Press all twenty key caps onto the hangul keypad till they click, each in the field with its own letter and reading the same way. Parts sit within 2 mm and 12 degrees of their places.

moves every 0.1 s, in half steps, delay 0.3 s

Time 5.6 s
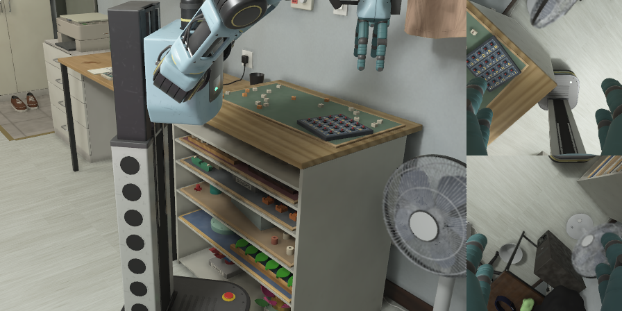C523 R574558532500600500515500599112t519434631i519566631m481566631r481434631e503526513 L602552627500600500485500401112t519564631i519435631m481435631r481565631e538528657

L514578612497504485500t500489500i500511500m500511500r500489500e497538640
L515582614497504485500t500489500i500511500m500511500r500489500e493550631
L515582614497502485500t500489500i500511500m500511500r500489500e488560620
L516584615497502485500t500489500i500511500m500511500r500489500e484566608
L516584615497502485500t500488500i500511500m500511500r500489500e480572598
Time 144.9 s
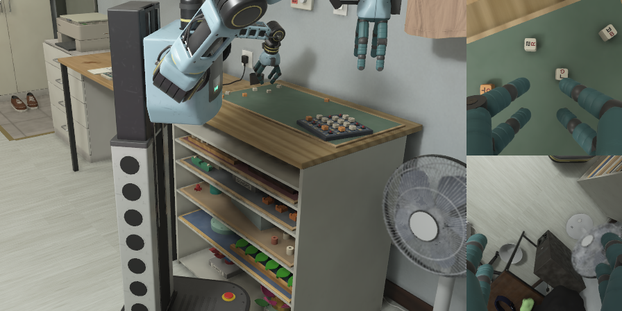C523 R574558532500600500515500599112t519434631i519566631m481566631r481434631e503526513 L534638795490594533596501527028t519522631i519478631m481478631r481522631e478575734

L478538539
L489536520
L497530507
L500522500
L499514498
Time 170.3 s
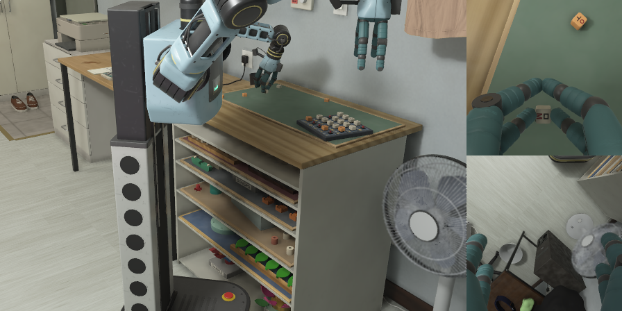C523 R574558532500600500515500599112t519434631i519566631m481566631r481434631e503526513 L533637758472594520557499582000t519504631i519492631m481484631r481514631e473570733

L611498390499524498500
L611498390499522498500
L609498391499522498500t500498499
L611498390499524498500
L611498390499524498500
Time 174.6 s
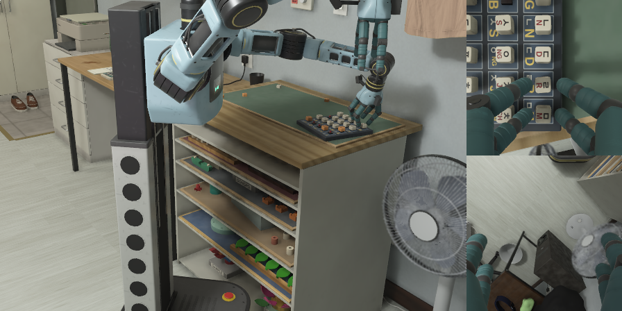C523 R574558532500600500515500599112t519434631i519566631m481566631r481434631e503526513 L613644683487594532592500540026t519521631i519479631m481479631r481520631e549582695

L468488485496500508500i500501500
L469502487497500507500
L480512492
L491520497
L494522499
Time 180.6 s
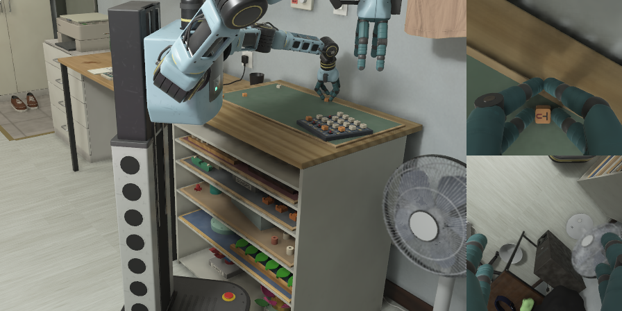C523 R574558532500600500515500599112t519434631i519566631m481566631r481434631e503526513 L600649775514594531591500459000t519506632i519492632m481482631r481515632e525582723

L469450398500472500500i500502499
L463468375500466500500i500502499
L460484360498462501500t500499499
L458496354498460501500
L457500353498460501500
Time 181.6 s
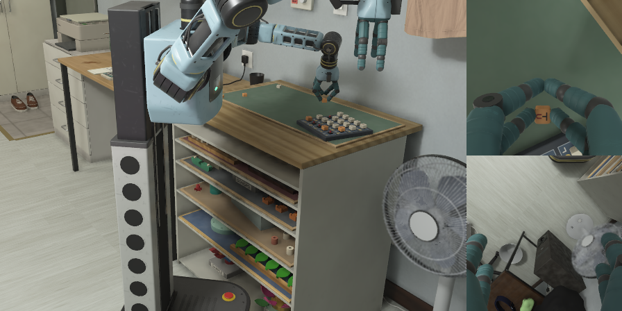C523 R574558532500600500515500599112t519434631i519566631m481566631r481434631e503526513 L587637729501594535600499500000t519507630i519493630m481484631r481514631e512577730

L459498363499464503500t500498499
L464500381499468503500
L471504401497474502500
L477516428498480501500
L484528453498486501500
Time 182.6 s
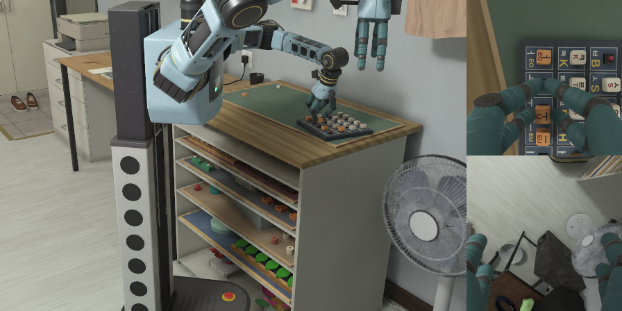C523 R574558532500600500515500599112t519434631i519566631m481566631r481434631e503526513 L575641686486594532592500540000t519506630i519493631m481484631r481514631e528580721

hold
L498504501500502500500
L499510503
L499514503500502500500
L499514503
L500510500
hold
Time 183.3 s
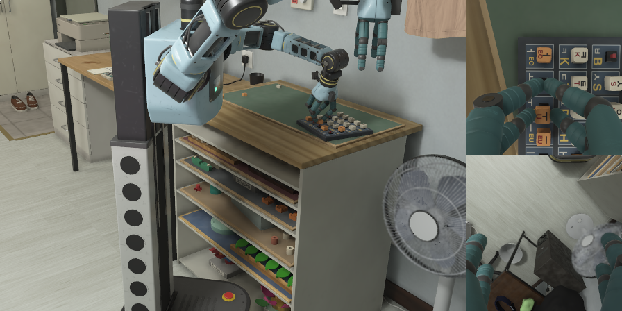C523 R574558532500600500515500599112t519434631i519566631m481566631r481434631e503526513 L575642686486594531592500540000t519506630i519493631m481484631r481514631e528580721

hold
hold
hold
hold
hold
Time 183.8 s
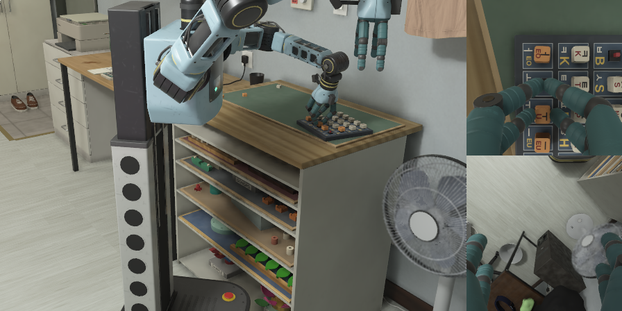C523 R574558532500600500515500599112t519434631i519566631m481566631r481434631e503526513 L576644686486594531592500539000t519506630i519493631m481483631r481513631e528581721

L498500501
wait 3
L498498501503500501500t500499500i500502499m500505499r500496498
Lt500506500i500495500m500501499r500501499
Lt500513501i500488501m500496500r500507500
L499498498499500498500t500515501i500486501m500495500r500508500
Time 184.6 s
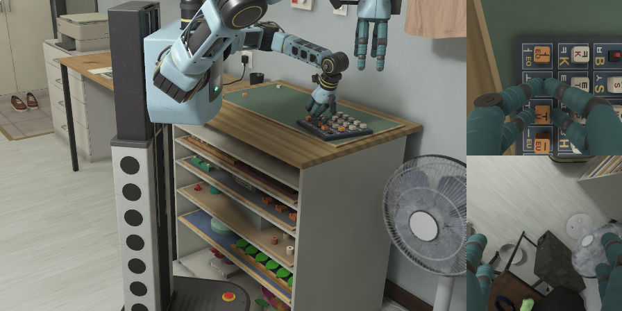C523 R574558532500600500515500599112t519434631i519566631m481566631r481434631e503526513 L576644686486594531592500539000t519506630i519493631m481483631r481513631e528581721

L499496498m500495500r500507500
L497492499t500505500m500497500
L496484501m500499500
L491476497
L478480489
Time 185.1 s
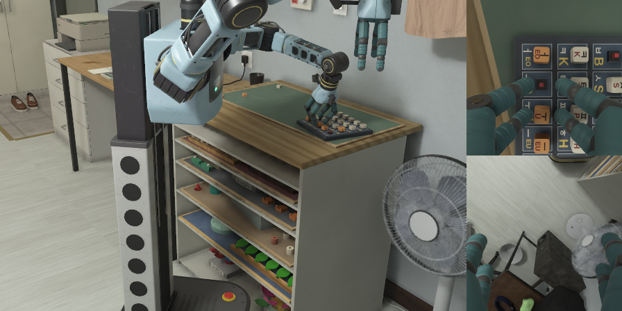C523 R574558532500600500515500599112t519434631i519566631m481566631r481434631e503526513 L576644686487594532592500539023t519520631i519481632m481479631r481520631e528581721

L466488482
L468502485
L480514492498500501500
L491522497
L494524499
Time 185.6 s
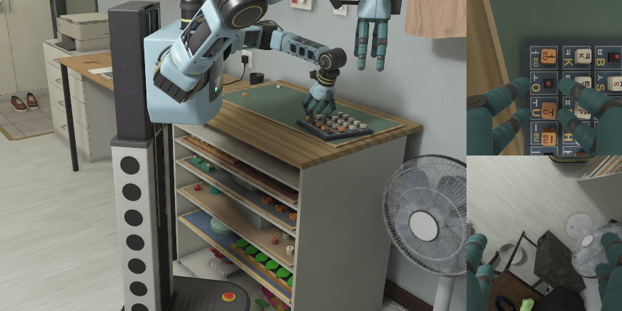C523 R574558532500600500515500599112t519434631i519566631m481566631r481434631e503526513 L573641685487594532592499539027t519522631i519478632m481478631r481522631e527580722

hold
L497520499
Lr500499502
hold
Lr500499503
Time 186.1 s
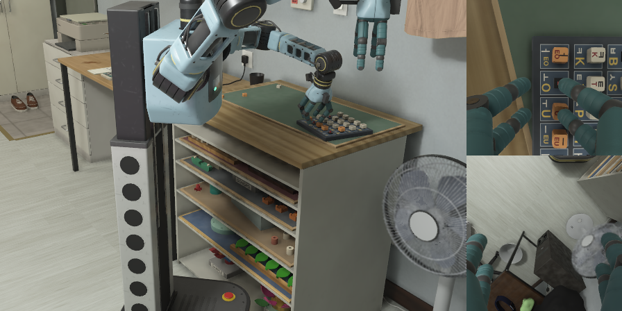C523 R574558532500600500515500599112t519434631i519566631m481566631r481434631e503526513 L570643684488594531592498539027t519522631i519478632m481478631r481523630e526580722

L496514501
L496502501r500500504
L495486503
L491472518
L486464539501504504500
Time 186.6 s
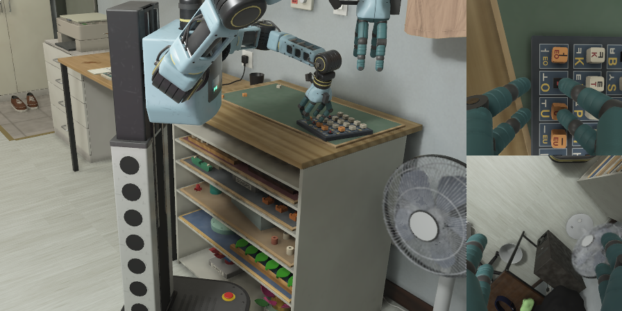C523 R574558532500600500515500599112t519434631i519566631m481566631r481434631e504526513 L571643684489594531592498540027t519522631i519478632m481478631r481522630e526580723

L474468569501506502500r500500499
L467482590501508502500
L462494611503508501500r500500498
L459500623503510501500
L457500629503510501500
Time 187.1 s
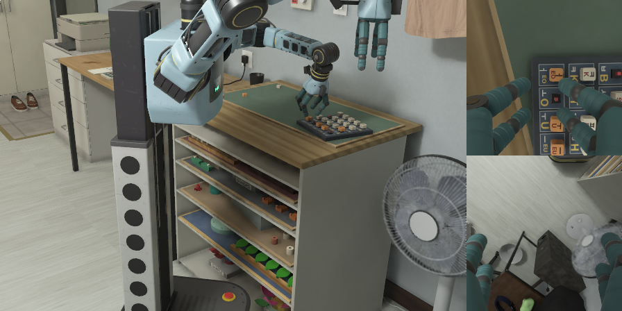C523 R574558532500600500515500599112t519434631i519566631m481566631r481434631e503526513 L568637692488594531593500537027t519522631i519478632m481478631r481522633e521578726

L457498629503510501500
L458498626503508501500e408488515
L460498618503508501500e416490509
L465498601503508501500e433496505
L470498584503506501500
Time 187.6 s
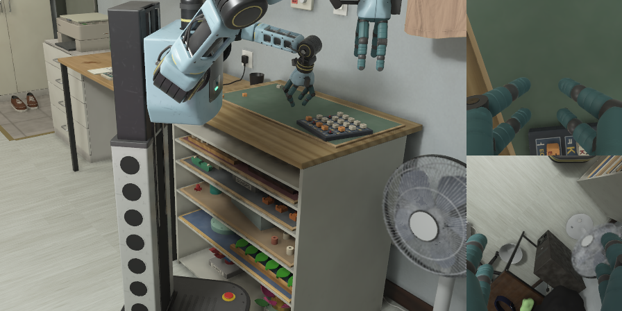C523 R574558532500600500515500599112t519434631i519566631m481566631r481434631e503526513 L559637719490594533595500530027t519522631i519478632m481478631r481522631e499574734

L478498559503504501500
L486498539
L492498520
L496498508500502500500
hold
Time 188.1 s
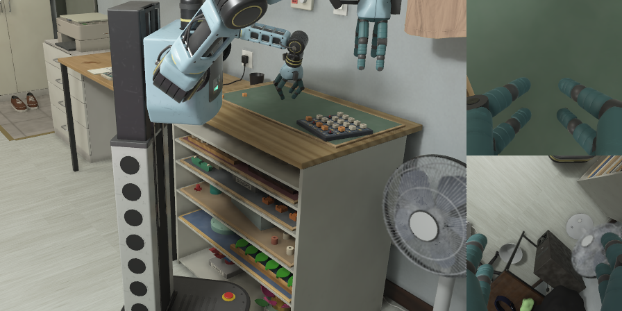C523 R574558532500600500515500599112t519434631i519566631m481566631r481434631e503526513 L553637739491593534597500526027t519522631i519478632m481478631r481522631e484573734

hold
hold
B499501500
B495505500
B487513501
B478522502
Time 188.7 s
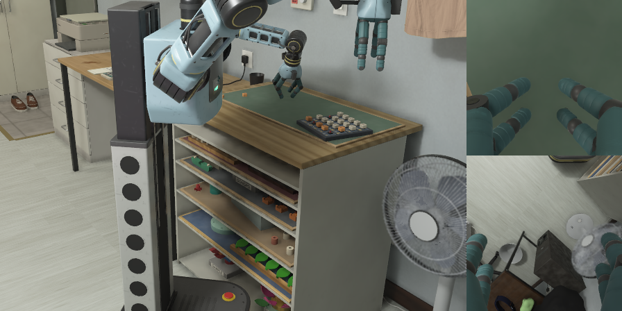C523 R574558532500600500515500599112t519434631i519566631m481566631r481434631e503526513 L552637741491593534597500525027t519522631i519478632m481478631r481522631e483572734

B470530502
B464536502
B459541503
B456544503
B456544503
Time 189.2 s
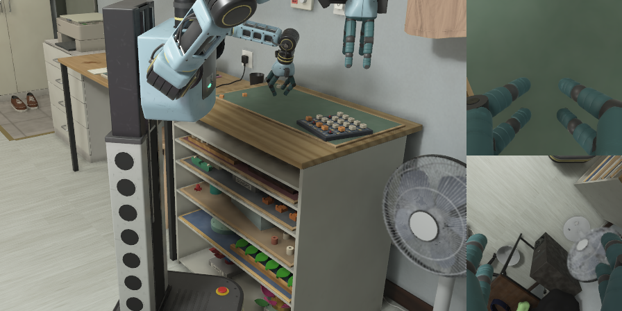C523 R567558542500600500515500599112t519434631i519566631m481566631r481434631e496526523 L544637750491593535597500525027t519522631i519478632m481478631r481522631e474572744

B458542503
B462538503
B467533502
B474526501
B482517501
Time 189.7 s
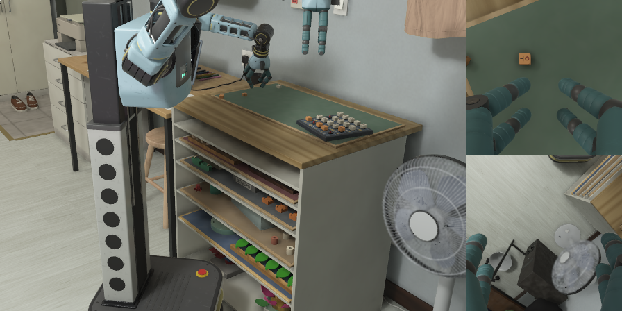C523 R548558571500600500514500599112t519434631i519566631m481566631r481434631e478526551 L523637779490593534596500526027t519522631i519478632m481478631r481522631e454572771

B491508501
hold
hold
hold
hold
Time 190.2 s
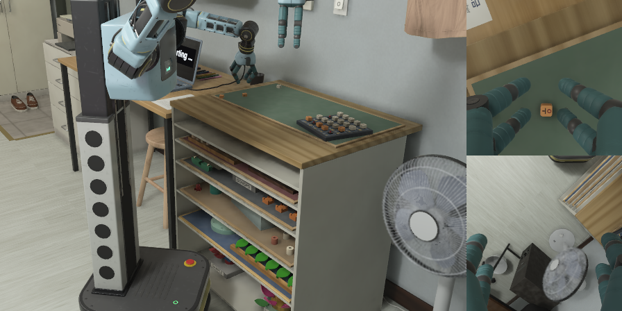C523 R537558586500600500513500599112t519434631i519566631m481566631r481434631e467526565 L511637793490594534596500527027t519522631i519478632m481478631r481522631e442572785

hold
hold
hold
hold
L503512493
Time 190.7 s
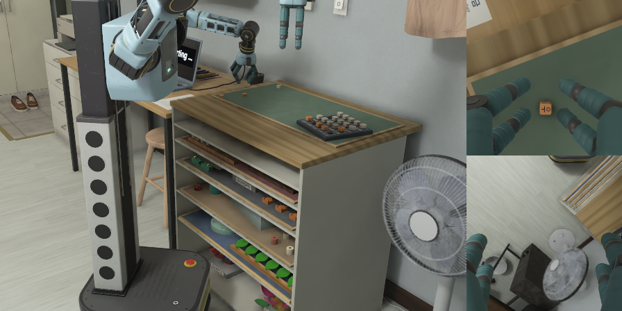C523 R538558585500600500513500599112t519434631i519566631m481566631r481434631e468526565 L512637793490593534596500527027t519522631i519478632m481478631r481522631e442572785

L505526489
L505540489
L503544491
L501542494
L499536496
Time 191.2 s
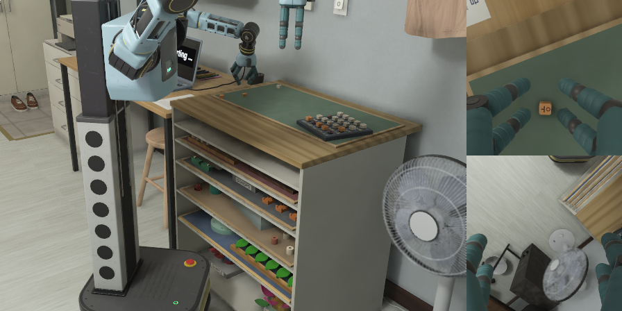C523 R538558585500600500513500599112t519434631i519566631m481566631r481434631e468526565 L512639792490593534596500527027t519522631i519478632m481478631r481522631e443572785

L499526498
L499518498
hold
hold
hold
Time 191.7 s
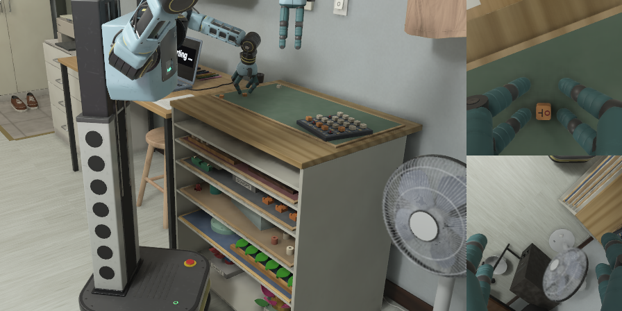C523 R538558585500600500513500599112t519434631i519566631m481566631r481434631e467526565 L513648791490593534596500527027t519522631i519478632m481478631r481522631e447573785

hold
L497498499499500498500t500495500i500506499m500505500r500495500
L497500499496500498500
Lt500495500i500506500m500505500
Lt500495500i500505500m500505500r500495500
L497498499t500495500i500505500m500505500r500495500
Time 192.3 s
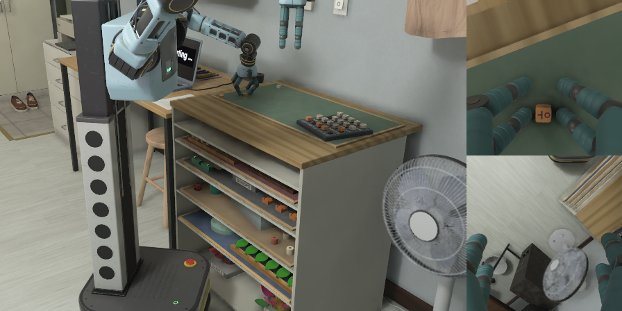C523 R538558585500600500513500599112t519434631i519566631m481566631r481434631e468526565 L513649791491594534596500527023t519520631i519480631m481480631r481520631e447573785

Lt500495500i500505500m500505500
Lt500495500i500505500m500500499r500501500
L497496499t500495500i500505500m500500499r500501500
L497486499t500495500i500505500
L499474496500502500500t500495500i500505500
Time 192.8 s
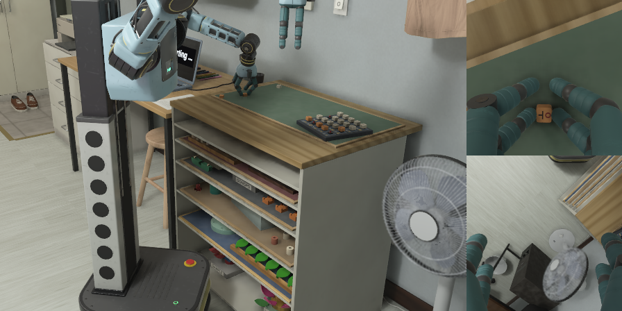C523 R538558585500600500513500599112t519434631i519566631m481566631r481434631e468526565 L513650791491594533596500527008t519512631i519488631m481484632r481516632e446573785

L509456482500514500500t500497499i500504498m500504499r500494498
L523444462500532500500t500490494i500516491m500518493r500480492
L543444436500556500500t500487492i500521487m500523490r500475489
L561452412500578500500t500494496i500511494m500513495r500487495
L573470391500594500500t500501500i500501499m500503499r500496499
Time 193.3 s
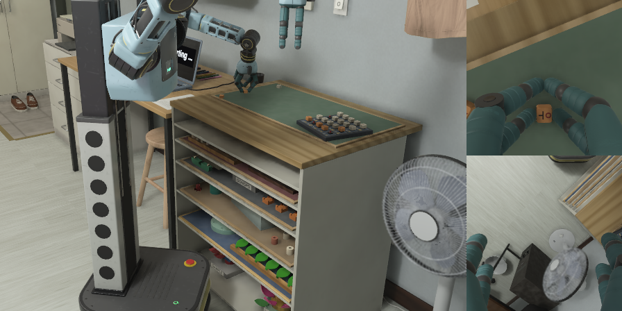C523 R538558585500600500513500599112t519434631i519566631m481566631r481434631e468526565 L514644790493594533597500522000t519506631i519493631m481485631r481516631e445572785

L580486377500604500500i500500499
L581496371500608500500m500504499
L582498368499610498500r500496498
L581498367499610498500
L581498364499610498500t500489494i500517491m500520491r500480490
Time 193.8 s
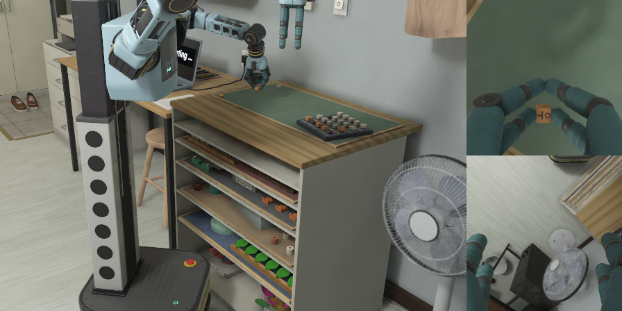C523 R538558585500600500513500599112t519434631i519566631m481566631r481434631e468526565 L529637769513594531592501460000t519507630i519493630m481484631r481515631e453573785

L578500363499612498500t500479487i500530479m500534479r500466479
L577500362499612498500t500477485i500533475m500538475r500463475e588512469
L575500361499612498500t500484490i500525483m500530483r500470483e589510460
L575498361498610497500t500491495i500516490m500521490r500479490e592508451
L570498362497610499500t500498498i500507496m500512495r500488495e592508444
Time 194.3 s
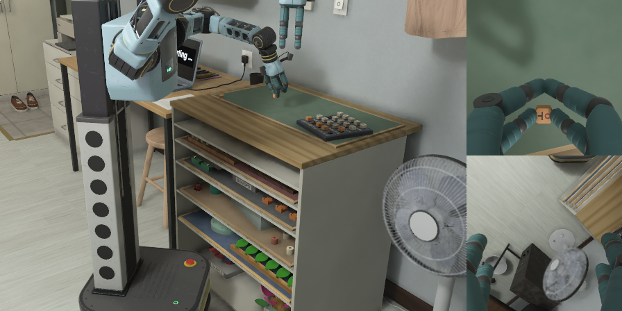C523 R538558585500600500513500599112t519434631i519566631m481566631r481434631e467526565 L548637739532594511531501405000t519505629i519495629m481486630r481513630e470577782

L568498363497610499500t500504501i500497500m500503499r500497499
L566498370498608497500
L561498378498602497500
L551496394498588497500t500496498i500506497m500512496r500489496
L541500411497572499500t500484492i500522487m500527486r500473486
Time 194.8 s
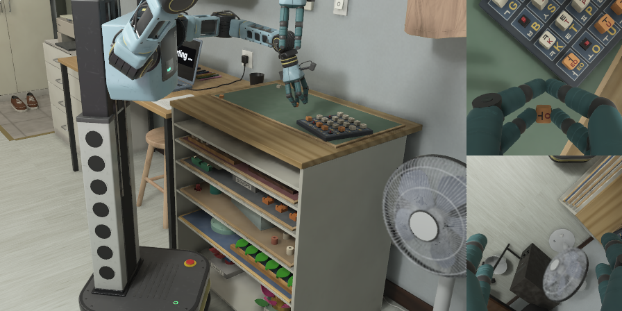C523 R538558585500600500513500599112t519434631i519566631m481566631r481434631e467526564 L564637708528595484450500413000t519508629i519494629m481485631r481514631e490579771

L529514436499552498500t500475484i500534474m500540473r500461473
L518528459499534498500t500479487i500530477m500537475r500463475
L508526480499518498500t500485492i500522485m500530483r500470483
L502514492t500492496i500513492m500521490r500479490
Lt500498499i500504497m500512495r500488495
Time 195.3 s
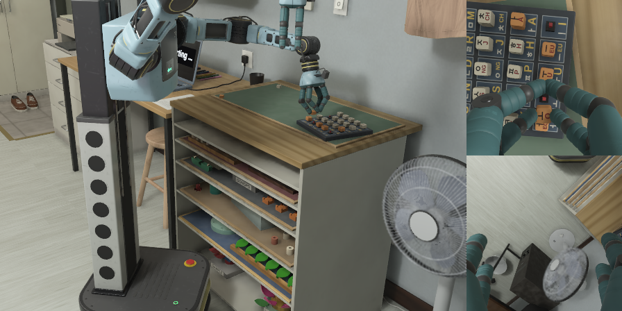C523 R538558584500600500513500599112t519434631i519566631m481566631r481434631e467526564 L574638688515594470411500455000t519506628i519496627m481486630r481513630e506582754

Lt500504502i500495502m500503499r500497499
Lt500504502
hold
Lt500495498i500507497m500513495r500487495
Lt500483490i500524485m500529484r500471484
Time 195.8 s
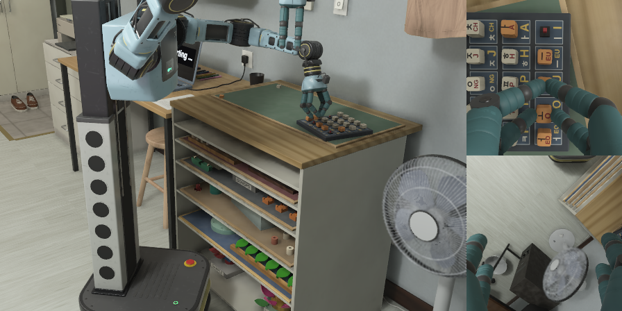C523 R538558585500600500513500599112t519434631i519566631m481566631r481434631e467526564 L575641686513594469408500460000t519508629i519493628m481485631r481515631e507583751

Lt500474483i500535472m500540472r500460472
Lt500479486i500530476m500538474r500462474
Lt500486491i500522485m500530482r500470482
Lt500492496i500513492m500522489r500478489
L498500501t500499499i500504498m500513495r500487495
L497506502t500505502i500494502m500503499r500497499
L497512502t500505502
L496516501
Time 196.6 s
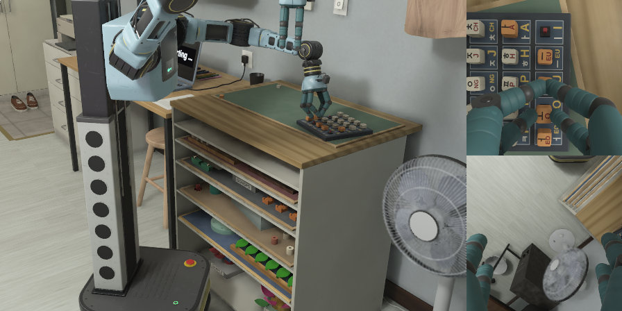C523 R538558585500600500513500599112t519434631i519566631m481566631r481434631e467526564 L575641686514594469408500460000t519506628i519496627m481486630r481513630e507583751

L496514501t500494497i500508496m500515494r500485494
L497510499t500482490i500525484m500530483r500470483
Lt500474483i500535472m500541471r500460471
Lt500481488i500527480m500536476r500464476
Lt500487493i500518488m500528484r500472484
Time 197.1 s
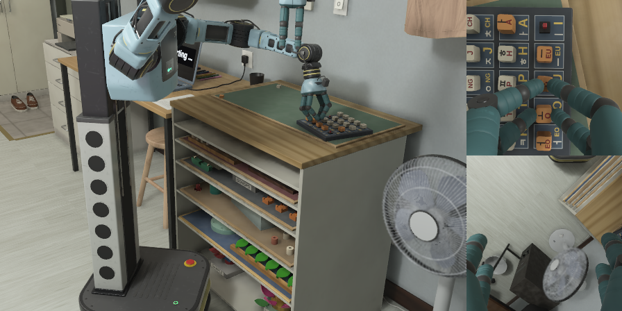C523 R538558585500600500513500599112t519434631i519566631m481566631r481434631e467526564 L575644686514594469408500460000t519508628i519494627m481485631r481514631e507584751

Lt500494498i500510495m500520491r500480491
Lt500500501i500501500m500510496r500490496
Lt500505502i500493503m500503499r500497499
Lt500504502
Li500495502
Lt500490495i500513493m500520491r500480491
Lt500479488i500529480m500534480r500466479
Lt500475484i500535473m500540472r500460471
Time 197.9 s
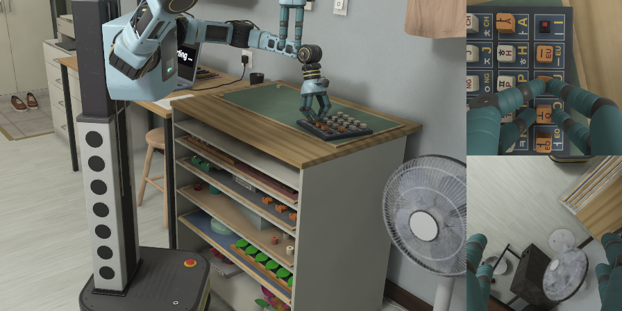C523 R538558585500600500513500599112t519434631i519566631m481566631r481434631e467526564 L575644686514594469408500460002t519510629i519492628m481485631r481515631e507585751

L498498501499500498500t500481488i500527479m500536476r500464475
L498498501496500498500t500496497i500509493m500521489r500479489
Lt500514503i500485503m500500499r500500499
L498498501500500500500t500521504i500476505m500492501r500509501
L497498499503500501500m500491501r500509501
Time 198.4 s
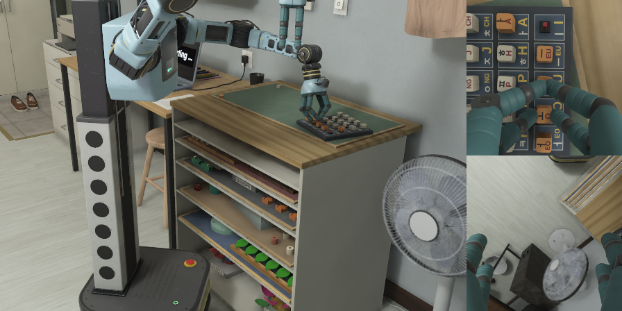C523 R538558585500600500513500599112t519434631i519566631m481566631r481434631e467526564 L575644686514594469408500460000t519506627i519497626m481486630r481513630e507585751

L497496499t500510502i500486504m500491501r500509501
L497488499t500502500i500495501m500496500r500504500
L494476499t500499500i500500501m500499500r500501500
L487474495t500498500i500501500m500501500r500499500
L472482488i500502500
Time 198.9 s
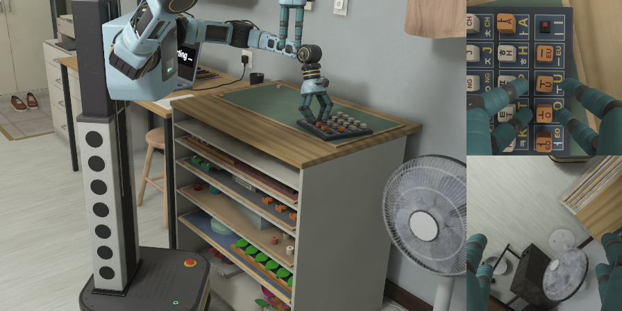C523 R538558585500600500513500599112t519434631i519566631m481566631r481434631e467526564 L575644686514594468408500460034t519526631i519475631m481478631r481522631e507584751

L467496487t500498500
L473508489
L485518493i500501500
L493524497t500499500i500501500
L497522499i500501500
